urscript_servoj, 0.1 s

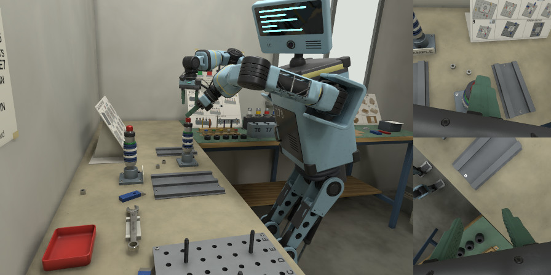R joints 144 38 -126 88 118 -80 148, 527 -273 261, 1 0 -100, 94 -34 1, 60. L joints 124 15 -103 105 55 -69 -92, 546 -28 238, 71 -18 -68, -24 -97 1, 0. Torso joints 474. Base. Camera 619 1209 463, -13 -96 -26, -99 12 4
servoj([2.5118, 0.6706, -2.2074, 1.5336, 2.0628, -1.4024, 2.5821]) # right
rq_move(117) # right
servoj([2.1604, 0.2557, -1.8036, 1.8318, 0.9619, -1.2058, -1.6015]) # left
rq_move(255) # left
set_torso([0.474])
set_base([0.000, 0.000, 0.0000])

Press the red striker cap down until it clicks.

servoj([2.5134, 0.6681, -2.2049, 1.5259, 2.0635, -1.4055, 2.5783]) # right
servoj([2.1697, 0.2532, -1.7997, 1.8251, 0.9889, -1.2123, -1.6209]) # left
set_torso([0.472])
